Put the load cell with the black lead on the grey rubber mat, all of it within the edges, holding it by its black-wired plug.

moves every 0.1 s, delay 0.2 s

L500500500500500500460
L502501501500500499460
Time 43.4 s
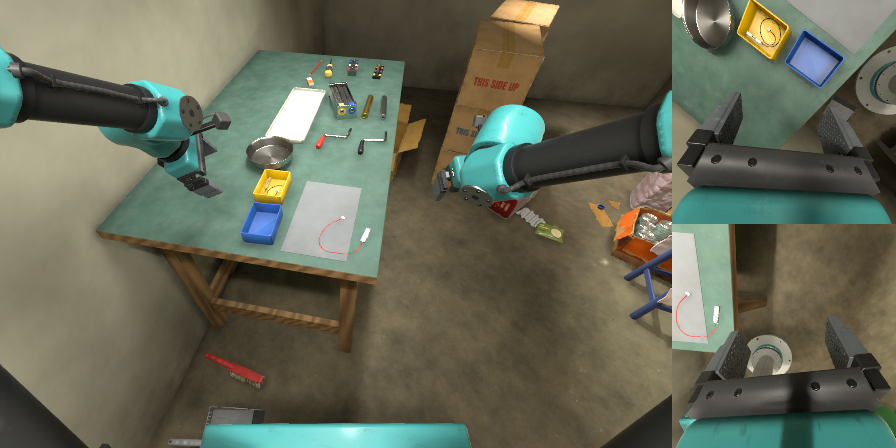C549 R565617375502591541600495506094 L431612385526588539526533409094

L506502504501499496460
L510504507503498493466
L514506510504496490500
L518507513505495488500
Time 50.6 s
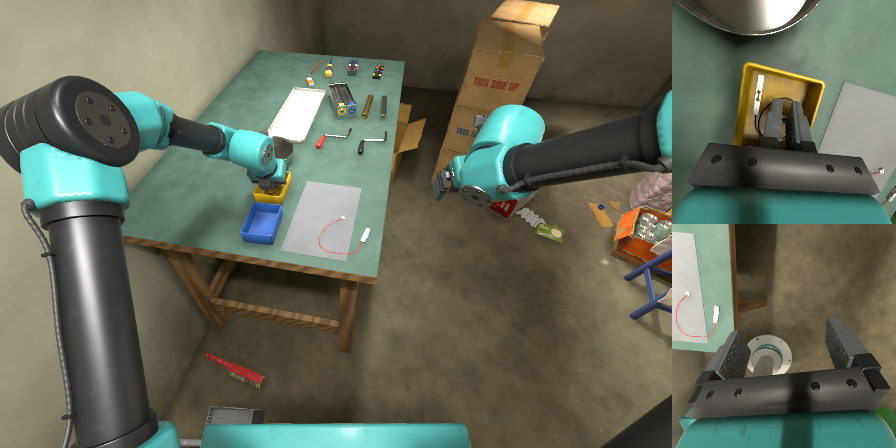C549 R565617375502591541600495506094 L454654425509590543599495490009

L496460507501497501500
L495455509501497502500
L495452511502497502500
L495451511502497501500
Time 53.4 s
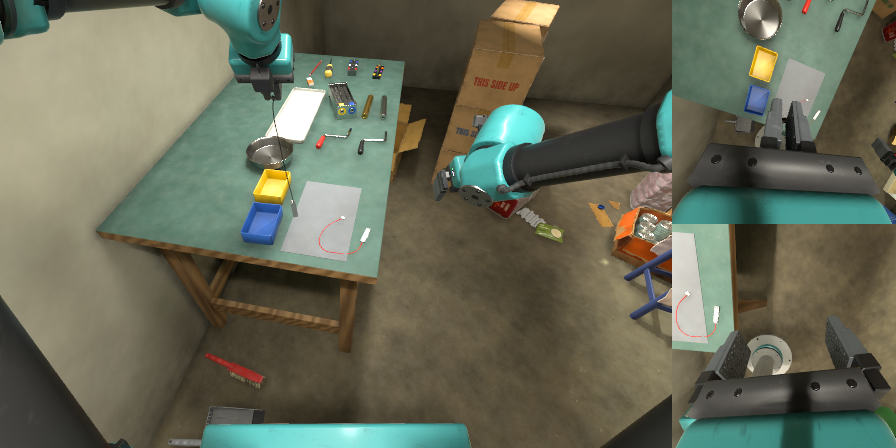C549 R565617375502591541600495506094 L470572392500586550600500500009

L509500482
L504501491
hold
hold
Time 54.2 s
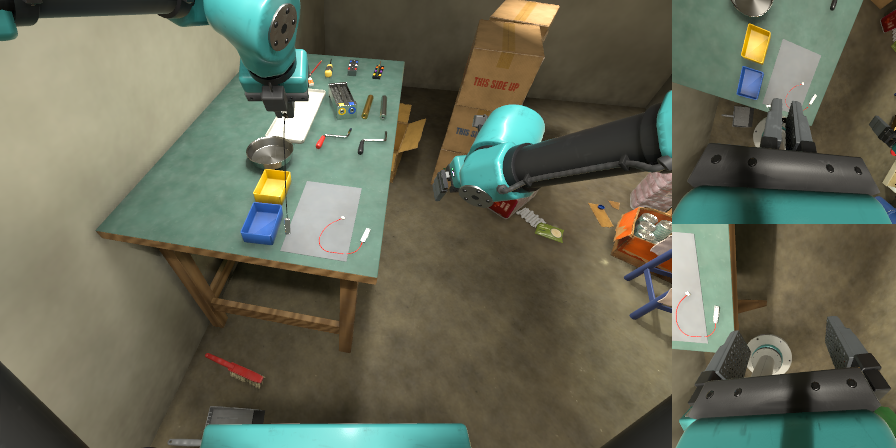C549 R565617375502591541600495506094 L476572381501587550600499499009

hold
hold
hold
hold
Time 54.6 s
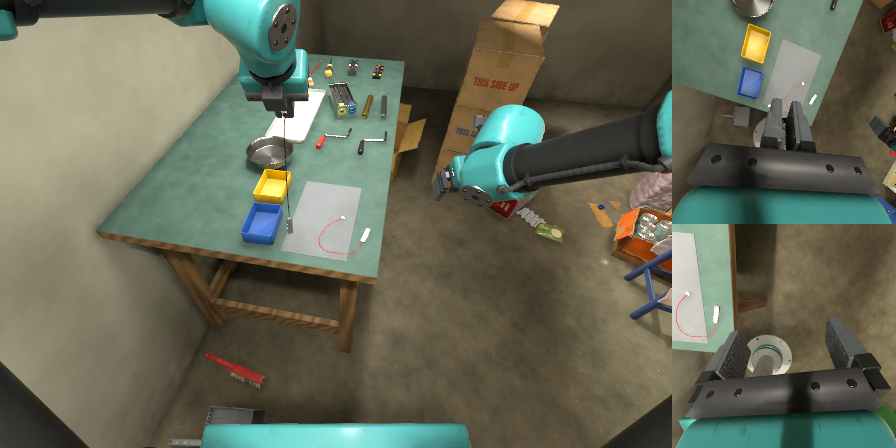C549 R565617375502591541600495506094 L476572381501587550600500499009

hold
hold
hold
hold
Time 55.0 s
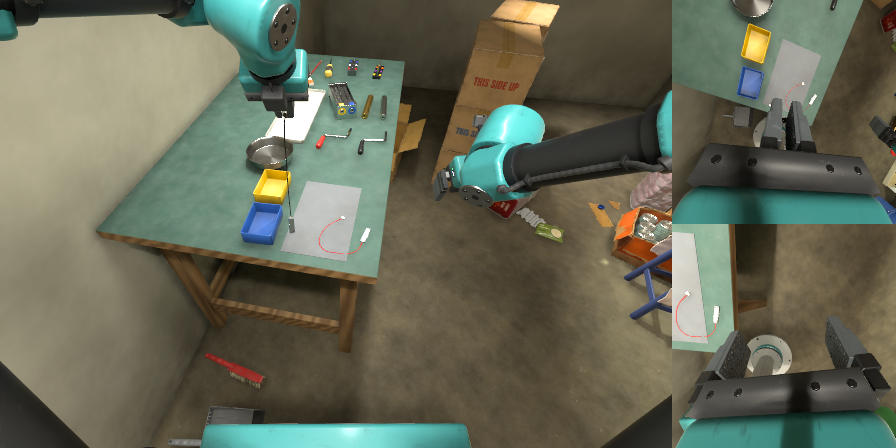C549 R565617375502591541600495506094 L476572381501587550600500499009

hold
hold
hold
hold
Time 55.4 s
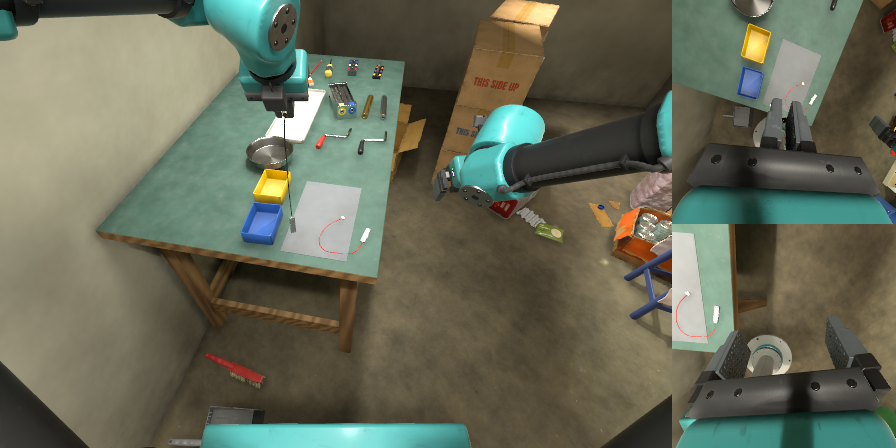C549 R565617375502591541600495506094 L476572381501587550600500499009

hold
hold
hold
L501509502500501501500
L501519504
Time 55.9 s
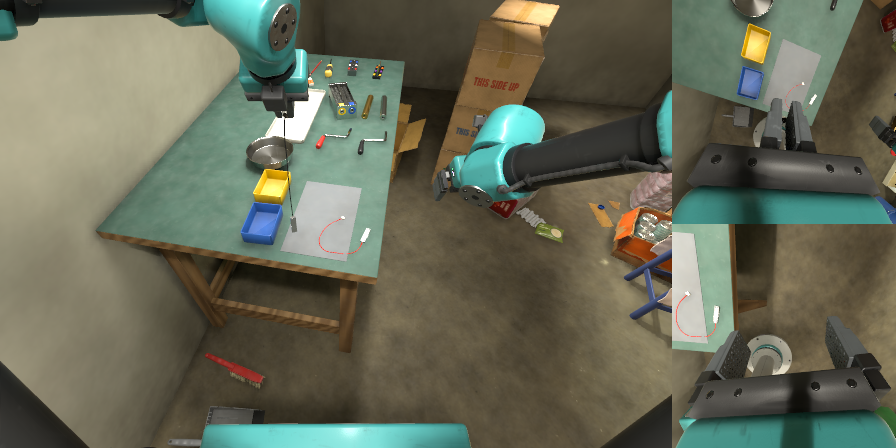C549 R565617375502591541600495506094 L476572381501587550600500499009

L502526506500501500500
L502528507
L503529510500502500500
L503527514
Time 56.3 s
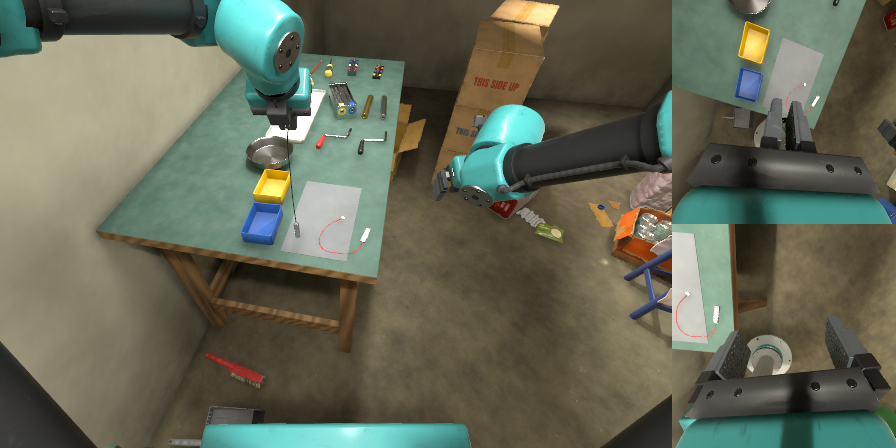C549 R565617375502591541600495506094 L476583384501587550600500498009

L505524525500501500500
L507519535500501500500
L508516540500502500500
L508515541
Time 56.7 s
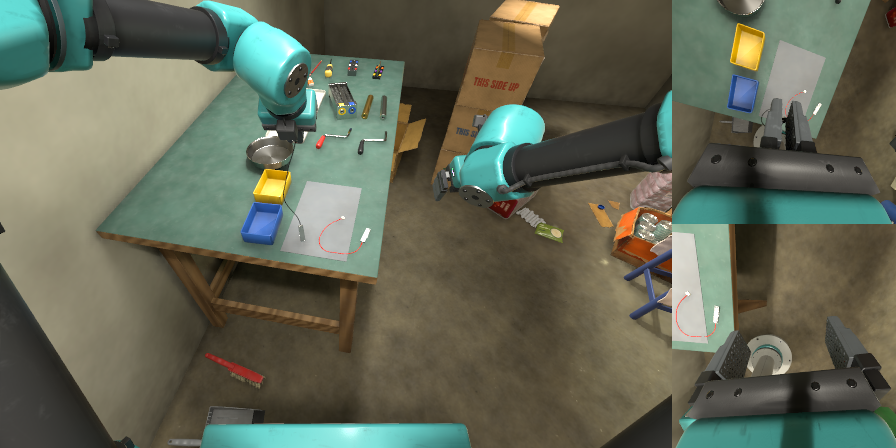C549 R565617375502591541600495506094 L478592392502587550600500496009

L509516542501501500500
L509515542501501500500
L508515542500501500500
L508515541500502500500
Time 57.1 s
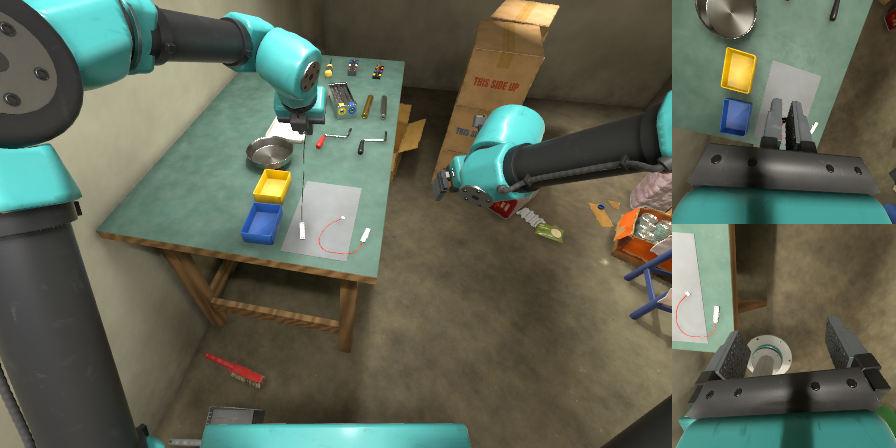C549 R565617375502591541600495506094 L482600412503587549600500493009

L507515535501502500500
L506516527501502500500
L503518514501503500500
L501521504500505500500
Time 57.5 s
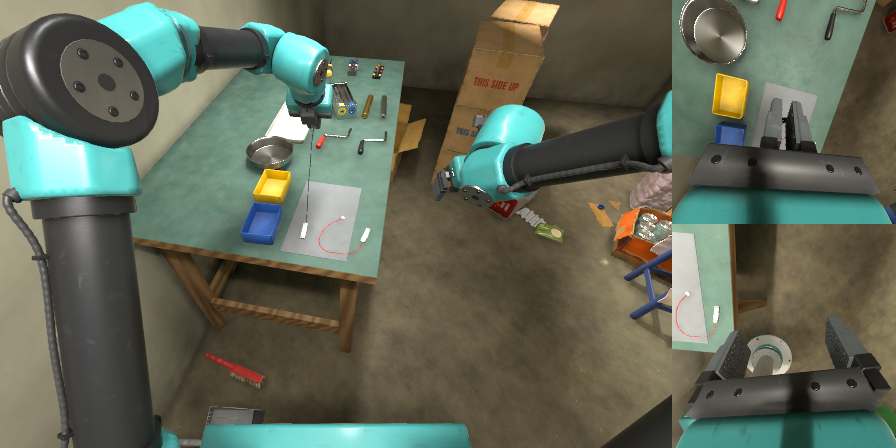C549 R565617375502591541600495506094 L485606426504587549600500491009

L500521498500506500500
L501522498500507500500
L500523497500507500500
L500523497500507500500
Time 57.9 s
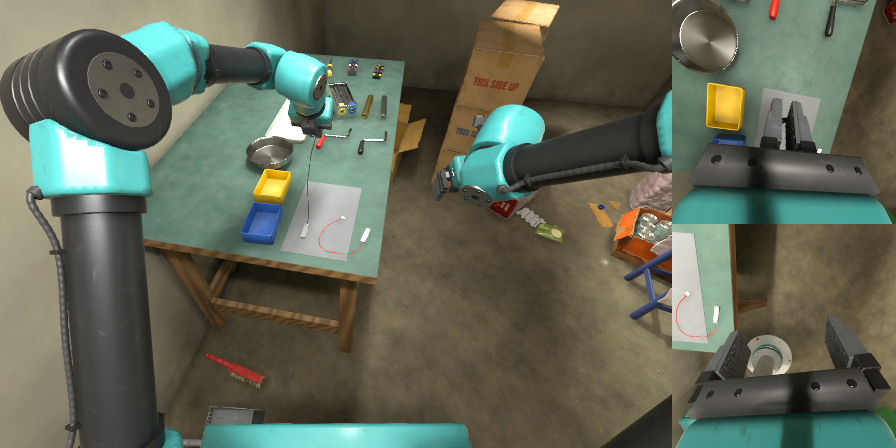C549 R565617375502591541600495506094 L486615428508587549599501483009

L503522499500507500500
L507522501499506500500
L512522504499505500500
L518523507500505499500
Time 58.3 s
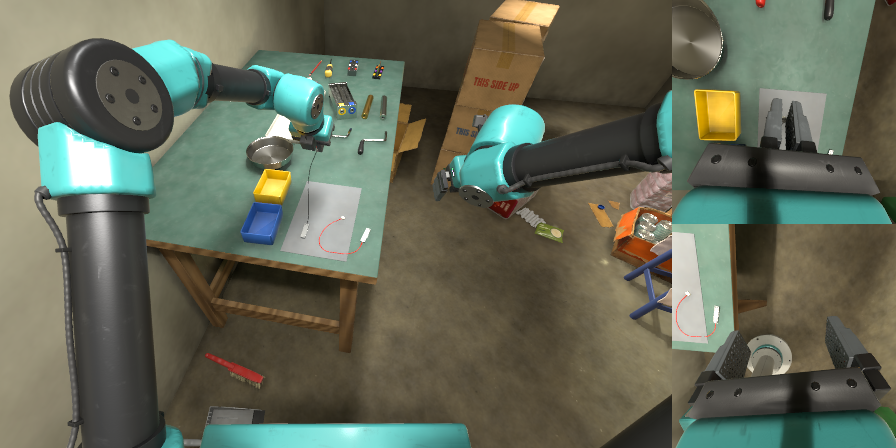C549 R565617375502591541600495506094 L487626428513587547596501472009

L523524505500505500500
L525523500500505500500
L525522494500504500500
L524523489500504500500
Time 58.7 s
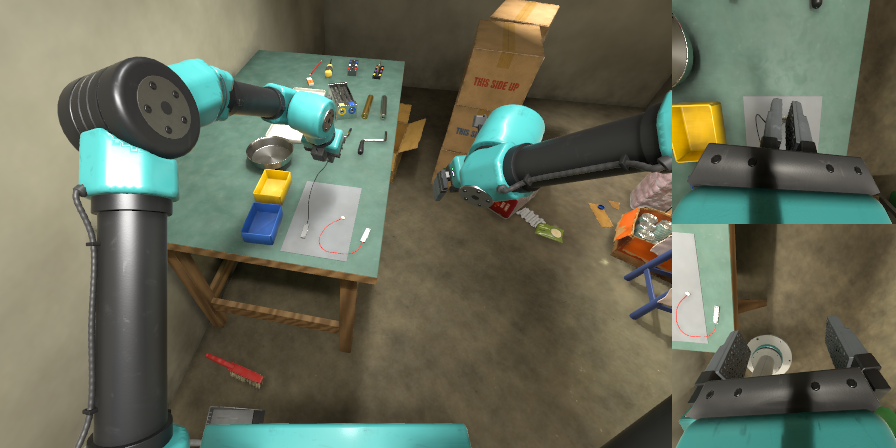C549 R565617375502591541600495506094 L496636429517587546594500465009

L521523485500505500500
L516523481500504500500
L510523478500504500500
L504522477500505500500
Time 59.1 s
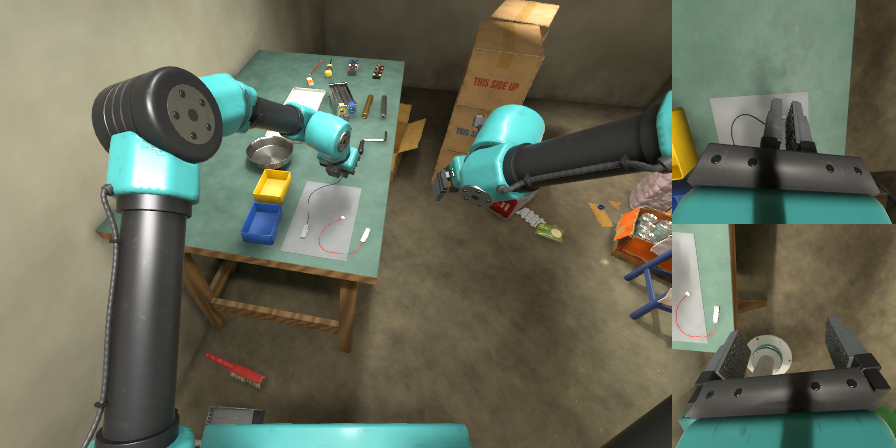C549 R565617375502591541600495506094 L505646423520587545591501459009

L499518482500504500500
L497514487500504500500
L495511490499503500500
L494510492499502500500
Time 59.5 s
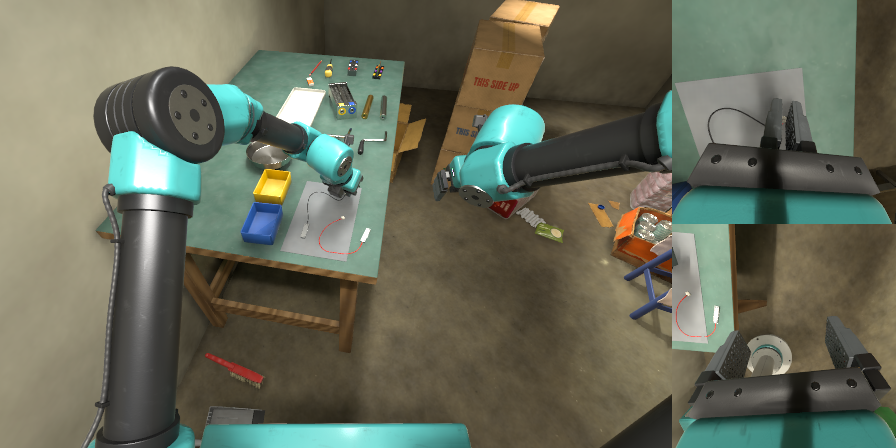C549 R565617375502591541600495506094 L506655415522587544588501453009

L493509494500502500500
L494508494500503500500
L497504497
L499501499
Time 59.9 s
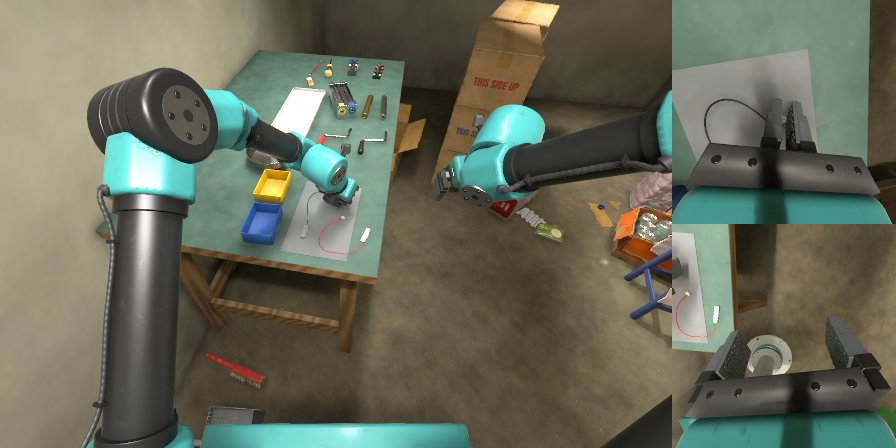C549 R565617375502591541600495506094 L503659412524587542587500450009

hold
hold
L500500500500500500513
hold
hold
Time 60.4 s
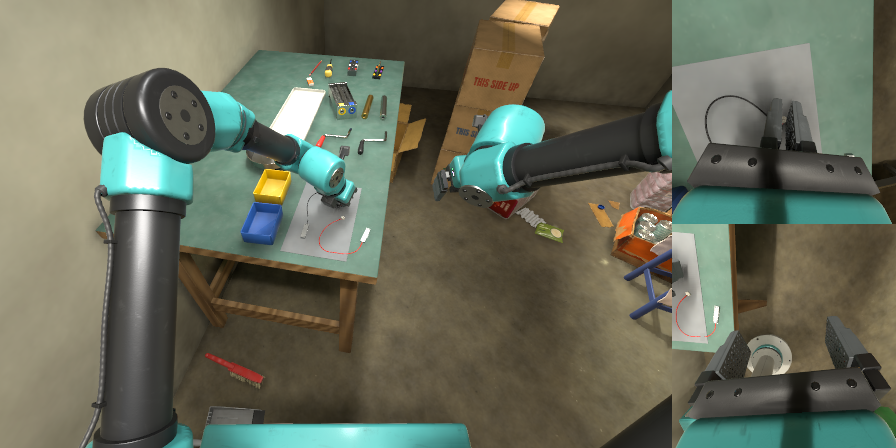C549 R565617375502591541600495506094 L503659412524587542586500449010

hold
hold
L500494500
L500486500
